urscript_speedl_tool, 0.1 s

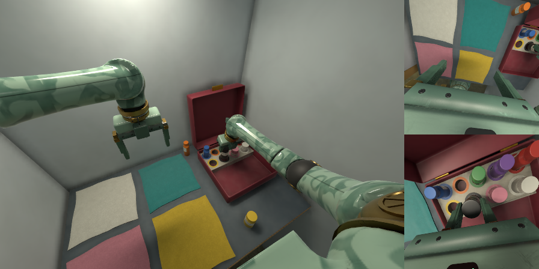R 119 587 552, -11 96 27, 94 1 35, 39. L -165 343 325, 0 100 0, 90 0 43, 110. Camera 698, 0 66 75, 100 0 0

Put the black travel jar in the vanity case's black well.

speedl(in_tool([0.003, 0.001, 0.006, 0.00, 0.00, 0.00]), a=5) # right
rq_move(175) # right
speedl(in_tool([0.000, 0.000, 0.000, 0.00, 0.00, 0.00]), a=5) # left
rq_move(0) # left
